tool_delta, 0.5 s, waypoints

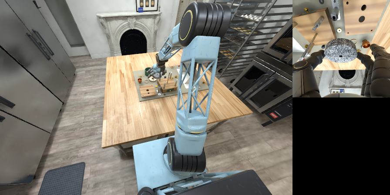R 117 644 852, -3 90 44, -100 -1 -5, 93, tips 0 -60 176, 30 94 176, 0 56 178, -30 103 174. Base. Camera 1793, 0 77 64, 100 0 0

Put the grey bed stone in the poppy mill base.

R444397452498500496485t500533496i500500500m500451489r500506497 B500500500
